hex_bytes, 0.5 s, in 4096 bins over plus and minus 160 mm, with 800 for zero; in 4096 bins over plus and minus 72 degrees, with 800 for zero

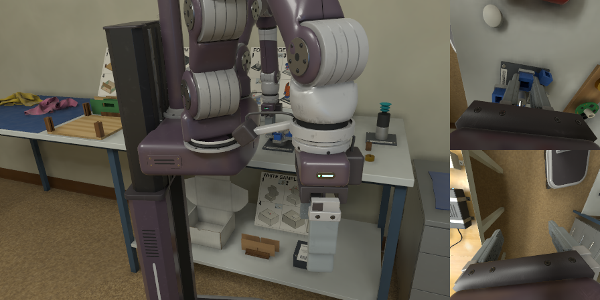R 101 277 367, 0 100 0, 12 0 99, 94. L 162 494 1347, 0 100 0, 39 0 92, 25. Base. Camera 557, -2 39 92, 100 5 0

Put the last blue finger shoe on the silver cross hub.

8008008008008008000008057FD80A8008008008F9800800800
